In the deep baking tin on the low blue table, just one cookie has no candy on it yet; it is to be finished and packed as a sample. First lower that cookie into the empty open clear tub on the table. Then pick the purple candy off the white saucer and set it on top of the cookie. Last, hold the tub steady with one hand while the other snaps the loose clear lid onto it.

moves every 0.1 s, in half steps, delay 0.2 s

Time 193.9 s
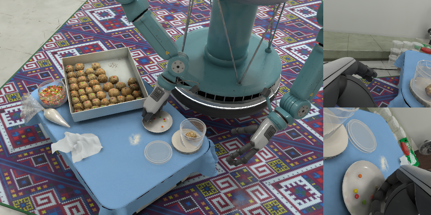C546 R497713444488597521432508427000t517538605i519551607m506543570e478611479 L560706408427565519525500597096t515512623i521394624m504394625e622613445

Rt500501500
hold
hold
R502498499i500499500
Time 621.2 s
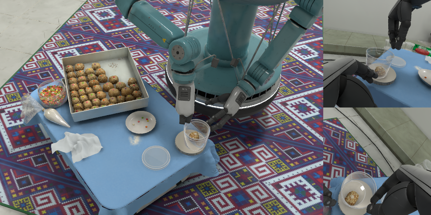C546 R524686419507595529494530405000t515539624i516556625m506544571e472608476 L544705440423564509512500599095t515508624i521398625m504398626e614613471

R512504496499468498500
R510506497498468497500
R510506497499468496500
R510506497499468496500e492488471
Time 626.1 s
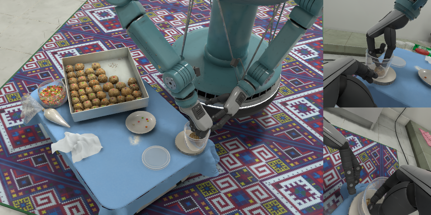C546 R532701418492597524568523430000t515539624i516556625m506544571e476604460 L544705440423564509512500599095t515508624i521398625m504398626e614613471

R498500501494500495500
R500500500496500495500
R500502500498500497500
R500504500
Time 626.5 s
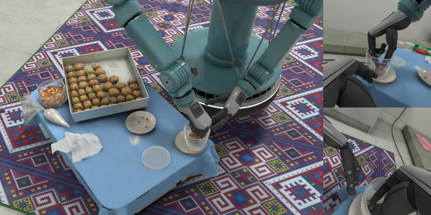C546 R532701418497598520568517429000t515539624i516556625m506544571e475604461 L544705440423564509512500599095t515508624i521398625m504398626e614613471

hold
hold
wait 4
R500498500
hold
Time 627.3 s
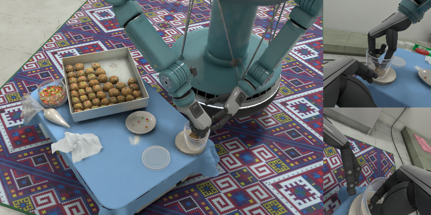C546 R532701418497598520568516429000t515539624i516556625m506544571e475605461 L544705440423564509512500599095t515508624i521398625m504398626e614613471

R499500498501500502500
R500500500504500505500
R500500500505500504500
R500498500504500502500
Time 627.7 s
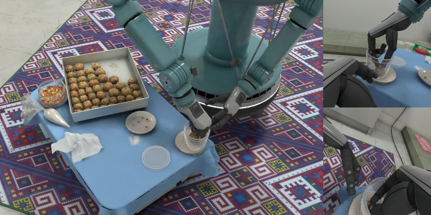C546 R532701418496598521568518429000t515539624i516556625m506544571e475604461 L544705440423564509512500599095t515508624i521398625m504398626e614613471

R497500500502500503500
hold
hold
hold
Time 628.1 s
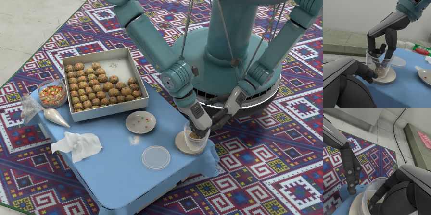C546 R532701418494597523568521430000t515539624i516556625m506544571e476604460 L544705440423564509512500599095t515508624i521398625m504398626e614613471

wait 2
Rt500501500i500499500
Rt500499500i500499500
Ri500501500
Rt500499500i500501500
hold
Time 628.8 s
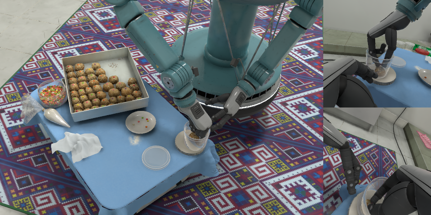C546 R532701418494597523568521430000t515538624i516556625m506544571e476604460 L544705440423564509512500599095t515508624i521398625m504398626e614613471

hold
Rt500499500
hold
hold
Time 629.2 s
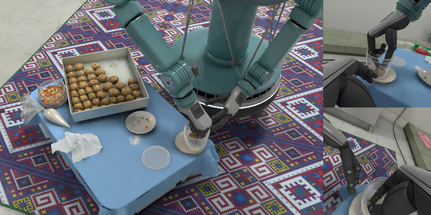C546 R532701418494597523568521430000t515537624i516557625m506544571e476604460 L544705440423564509512500599095t515508624i521398625m504398626e614613471

hold
Rt500497500i499502500
hold
Rt501496500i500502500
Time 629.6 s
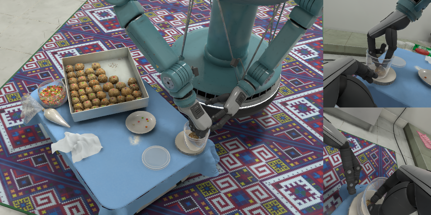C546 R532701418494597523568521430000t515537624i516557625m506544571e476604460 L544705440423564509512500599095t515508624i521398625m504398626e614613471

Ri500501500
Rt500495501
Rm500501501
hold
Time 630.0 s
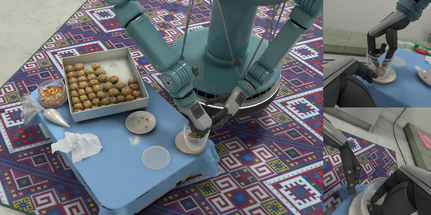C546 R532701418494597523568521430000t515537623i516559625m506543570e476604460 L544705440423564509512500599095t515508624i521398625m504398626e614613471

Rt500494501
Rm500501502
hold
Rt501493502m500502502
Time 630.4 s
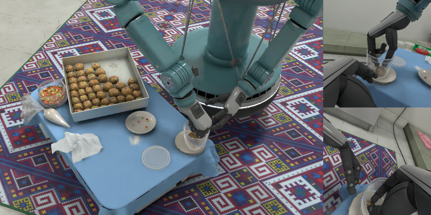C546 R532701418494597523568521430000t515537623i516559625m506543570e476604460 L544705440423564509512500599095t515508624i521398625m504398626e614613471

hold
hold
Rt501493502
Rt501492502m499502503
Rt501496501i500499500m499501505
